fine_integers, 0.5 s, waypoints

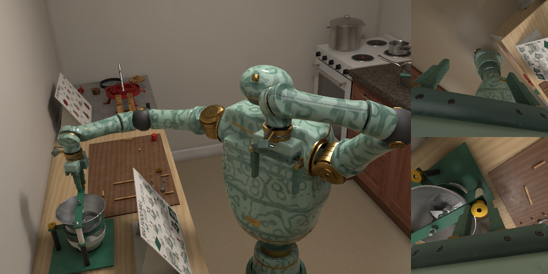R 431 -626 220, 0 0 -100, -80 -60 0, 29. L 356 233 545, 7 0 -100, 0 -100 0, 110. Base. Camera 1124 762 1168, -63 -62 -47, -68 73 -6
43070,-62647,22006,-28049,14080,41,2869,35571,23346,54456,31381,61,1054,11000,0,0,0

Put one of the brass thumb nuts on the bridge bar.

43034,-62889,21945,-15599,27338,-15,1885,35574,23248,54475,31386,60,1053,11000,-4,0,-2
